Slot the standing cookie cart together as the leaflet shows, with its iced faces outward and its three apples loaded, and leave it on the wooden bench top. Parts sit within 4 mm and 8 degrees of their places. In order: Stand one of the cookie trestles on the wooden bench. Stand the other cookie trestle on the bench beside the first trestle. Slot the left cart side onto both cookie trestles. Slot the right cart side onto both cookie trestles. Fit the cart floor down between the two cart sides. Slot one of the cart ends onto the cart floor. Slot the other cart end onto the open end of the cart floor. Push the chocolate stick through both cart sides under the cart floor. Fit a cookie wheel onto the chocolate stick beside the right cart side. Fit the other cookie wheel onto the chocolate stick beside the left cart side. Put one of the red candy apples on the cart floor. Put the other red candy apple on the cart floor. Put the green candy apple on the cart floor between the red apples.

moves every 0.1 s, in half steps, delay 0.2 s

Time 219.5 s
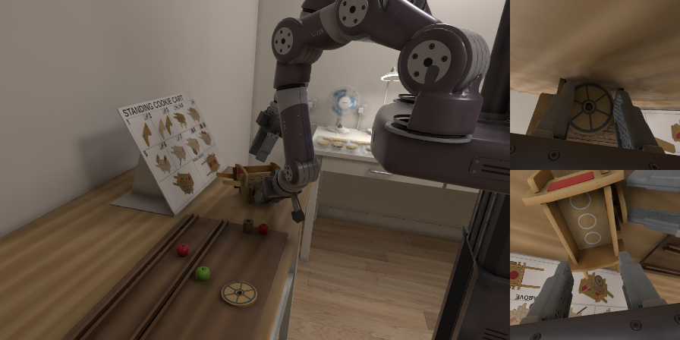C520 R505582490462591486532499405053e549463493 L514608476474565571406500466042e521502443

L503500500500500500496
hold
L501498498500500500496
hold
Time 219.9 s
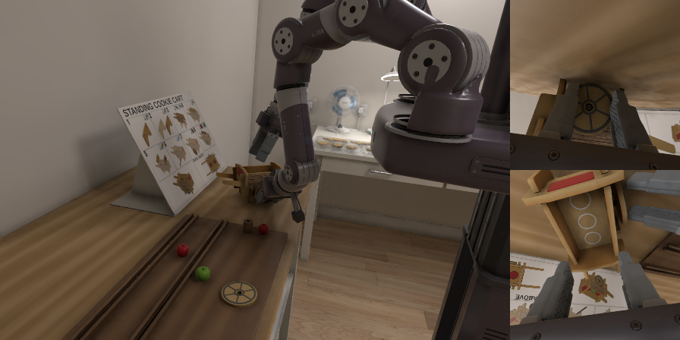C520 R505582490462591486532499405053e549463493 L514609476474565571406500466039e522503443

L501498498502500501496
hold
L501498498500500500496
hold
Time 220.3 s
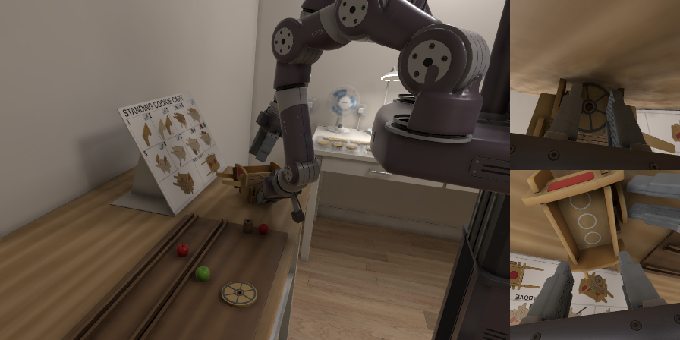C520 R505582490462591486532499405053e549463493 L514609476474565572406500466031e521503443

L501498498500500500496
hold
L503500500
L499502504
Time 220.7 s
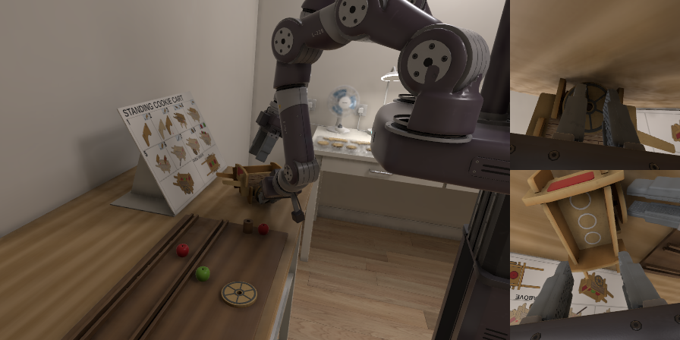C520 R505582490462591486532499405053e549463493 L514608476474565572406500466023e521502442

L497504508
L497504508
L497500508
L498498506
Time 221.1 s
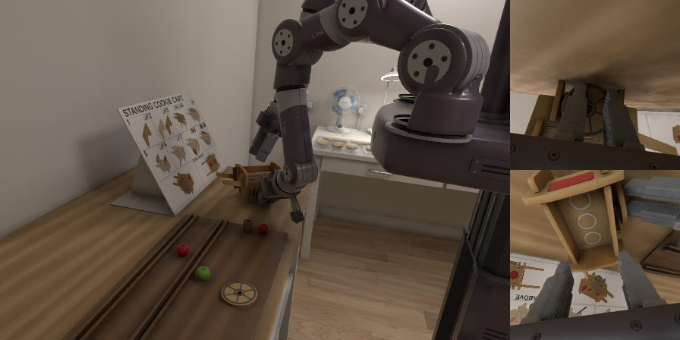C520 R505582490462591486532499405053e549463493 L514610477474565572406500466023e522503443

L499498504
L498498506
L498498506
hold
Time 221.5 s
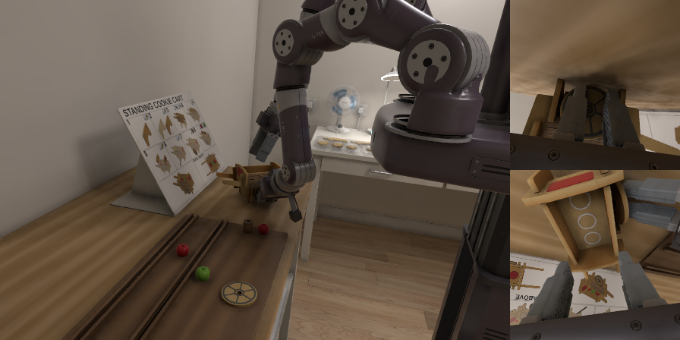C520 R505582490462591486532499405053e549463493 L513609479474565572406500466023e522503444

hold
hold
L501494498
L502492501
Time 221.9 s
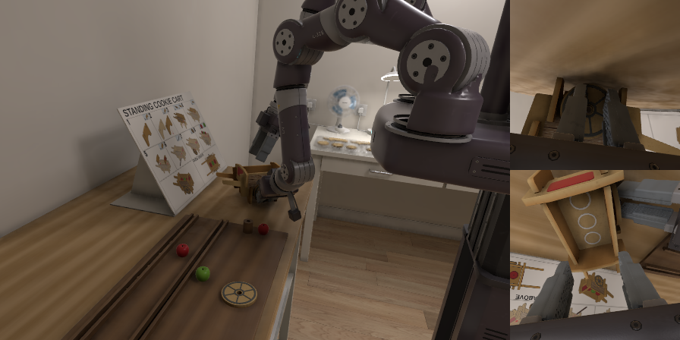C520 R505582490462591486532499405053e549463493 L513609479474565572406500466023e522503444

L500494503
L500496503
hold
L500498500
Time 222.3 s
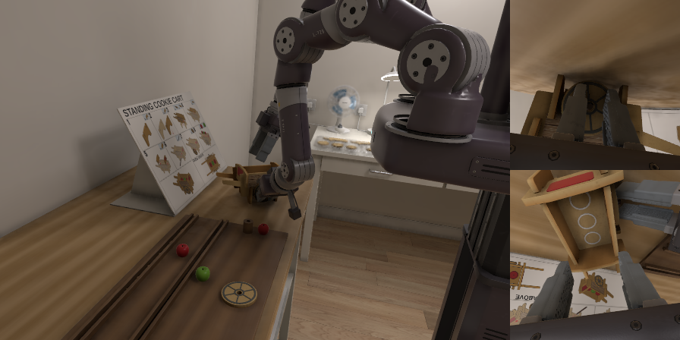C520 R505582490462591486532498405053e549463493 L513609480474565571406500466023e523502444

hold
hold
L508490481
L514480463
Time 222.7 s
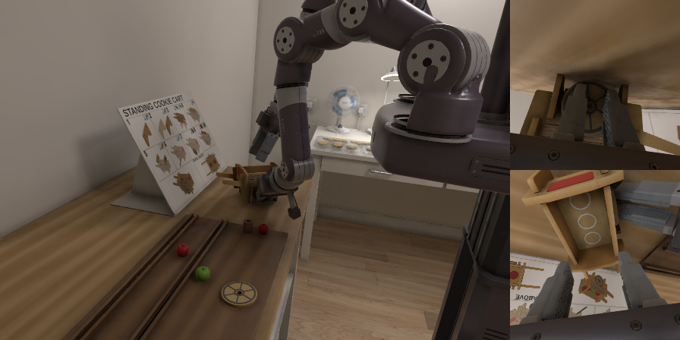C520 R505582490462591486532499405053e549463493 L513609480474565572406500466023e523502444

L508462464
L498442472502498501500
L482424470502492501500
L468414465503486502500
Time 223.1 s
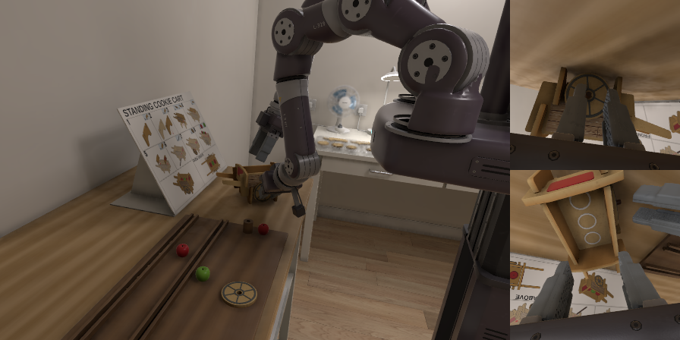C520 R505582490462591486532498405053e549463493 L514601473473565571406500465023e521495440

L457414464504484505500
R503498492 L448416463505482506500
R506492465498494499500 L440418460509480509500
R507486431497486500507 L434420458509480511500
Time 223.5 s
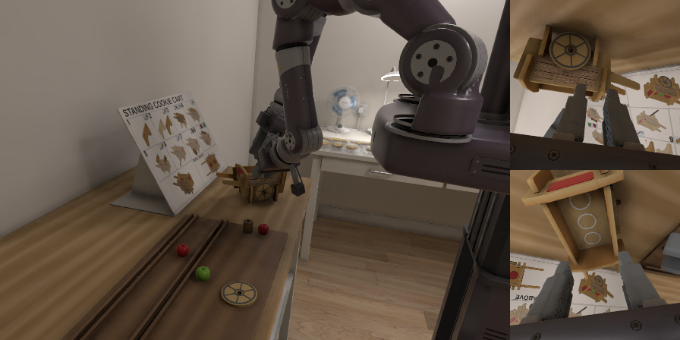C520 R505582490462591486532498405053e549463493 L505583466463562569411498455023e519478431

R509488405496480499500 L431424455508480513500
R513492389496478499513 L428428453508478513500
R514498384496474499500 L425430454508478516500
R513502386496472499505 L426434452508478516500
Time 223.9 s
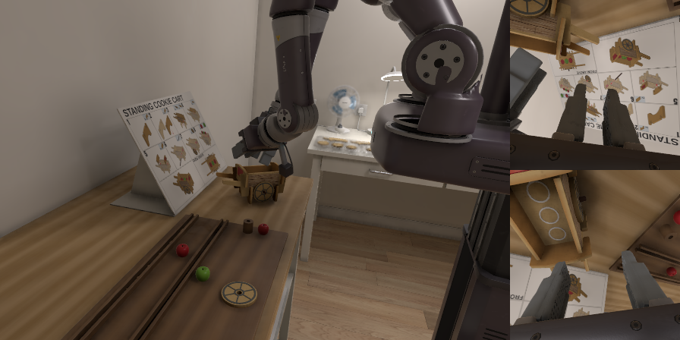C520 R507580472465591479544496410066e548461482 L490567457448554566419494442023e518466419

R511508385494472501500 L426438449508478516500e493470458
R508510385494472501506 L424440448507478517500
R507512387495474504500 L424444445504480518500
R506514389494476505504 L424446445504480518500
